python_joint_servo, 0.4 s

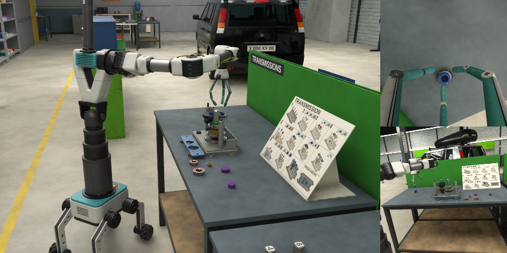R joints 68 93 -59 87 -89 94 104, 417 -596 93, -1 0 -100, 34 94 0, 48, tips 0 -30 200, 26 15 200, -27 15 200. Torso joints 283. Base. Camera -1549 -1428 665, 84 44 -32, 46 -89 0
arm.servo_j([1.185, 1.624, -1.022, 1.514, -1.554, 1.649, 1.815])
arm.gripper.move(0.048)
arm.move_thumb(0.000, -0.030, 0.200)
arm.move_index(0.026, 0.015, 0.200)
arm.move_middle(-0.027, 0.015, 0.200)
torso.move(0.283)
base.move(0.000, 0.000, 0.000)

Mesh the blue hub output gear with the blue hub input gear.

arm.servo_j([1.148, 1.521, -1.034, 1.453, -1.605, 1.589, 1.843])
arm.move_index(0.026, 0.015, 0.199)
